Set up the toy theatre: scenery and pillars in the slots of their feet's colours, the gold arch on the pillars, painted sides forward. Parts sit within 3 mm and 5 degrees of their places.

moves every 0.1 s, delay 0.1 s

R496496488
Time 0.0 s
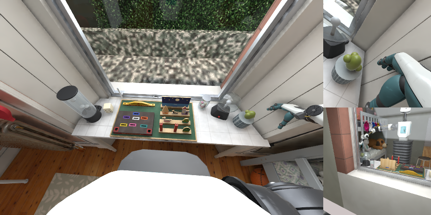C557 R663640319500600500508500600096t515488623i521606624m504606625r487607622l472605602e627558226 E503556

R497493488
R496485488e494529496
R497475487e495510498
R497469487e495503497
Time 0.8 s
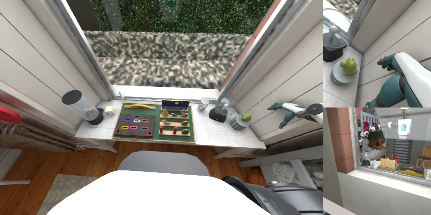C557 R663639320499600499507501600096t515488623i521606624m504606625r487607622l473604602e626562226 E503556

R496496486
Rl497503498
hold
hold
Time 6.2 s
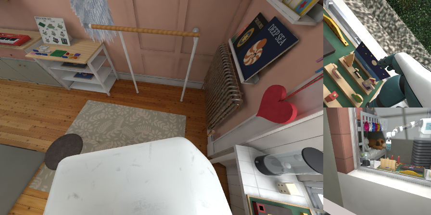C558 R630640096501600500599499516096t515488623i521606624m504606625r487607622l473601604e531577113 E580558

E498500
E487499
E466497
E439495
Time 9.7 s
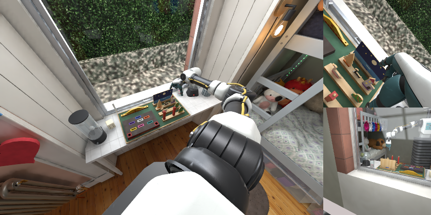C549 R531643416499600500428499569072t515488623i515605624m506543575r490540569l479539562e577580326 E453549

R492503492500496500500t500512501i500489501l500500497
R488505489500492500500t500514501i500487501
R487506487500488500500t500512500i500487500
R486506487500484500500t500513500i500487500
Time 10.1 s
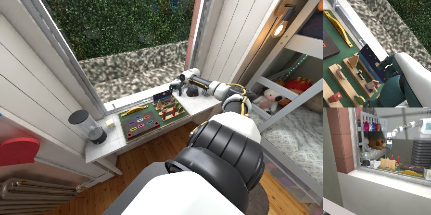C549 R528645413499600500423499564051t515501624i515592625m506544574r490540566l479539560e577580326 E453549

R486507486500482500500t500513500i500488500
R485507486500481500500t500512500i500488500
R485507485500482500500t500510500i500490500
R485506485500482500500t500508500i500495500
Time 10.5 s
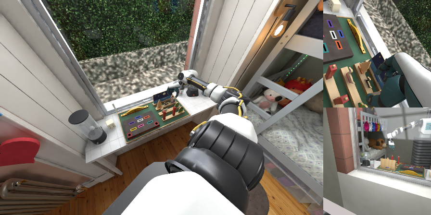C549 R522647408499600500410499543028t515517624i516575625m506544574r490540566l479539560e574585326 E453549

R486506485500481500500t500502500i500497500
R487507485500481500500t500502500i499498500
R487507485500481500500t500504499i500493499r500500499
R488508485500482499500t500502500i500499500r499500500
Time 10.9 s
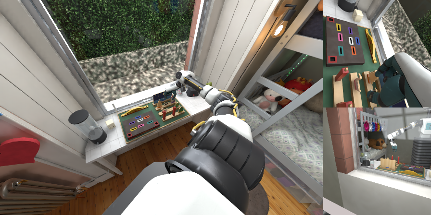C549 R517650402499600500402499518021t515522624i515571625m506544574r490540566l479539560e570590326 E453549

R488509485500482499500
R489510484500481500500
R491511485500481500500
R492513485500481500500
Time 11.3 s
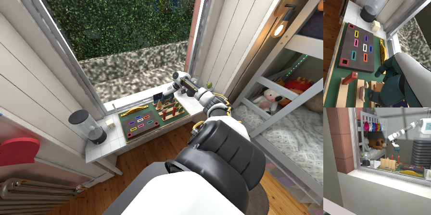C549 R512653397499600500400499492019t515523624i516570625m506544574r490540566l478539560e564596327 E453549

R491514486499482500500
R492514486499482499500
R493513487500483499500
R494512487500485500500
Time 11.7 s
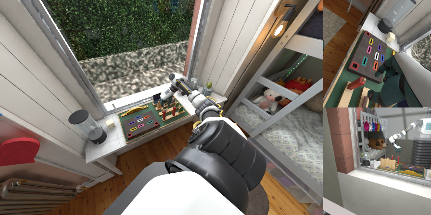C549 R509659391500600500407500464019t515523624i516570625m506544574r490540566l478539560e554602328 E453549

R494512488500490500500
R495510490500494500500
hold
hold
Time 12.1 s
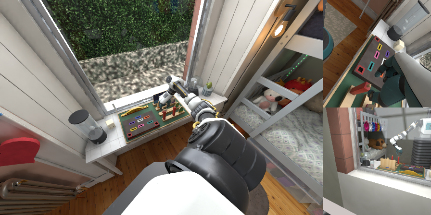C549 R507663388500600500411499455019t515523624i516570625m506544574r490540566l478539560e551604327 E453549

hold
R500507499500500499500t500505500i499495500
R500515500500499498500
R500524500t500505500i500495500
R500527500t500505500i501494500
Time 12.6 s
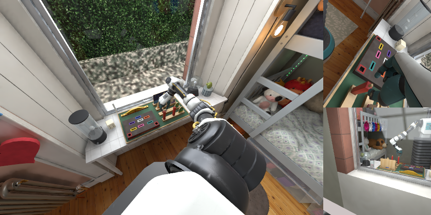C549 R507667388501600500411501454013t515528624i515567626m506544574r490540566l478539560e546606327 E453549

R500524499500500499500t500504500
R500517499t500504500i500494500
R500509499t500505500i500494500
R500504499t500503499i500496499
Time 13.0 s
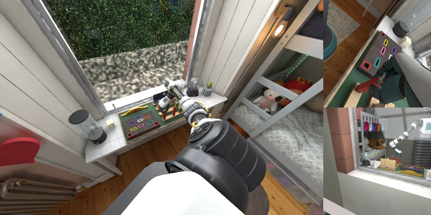C549 R508675388502600499411501454007t515531625i516562626m506544574r490540566l478539560e541607328 E453549

Rt500507497i501493497m500500498r500501498l501500498
Rt501512496i502489496m500500497r501500497
Rm500500497l501500497
Rm500500497r500500497
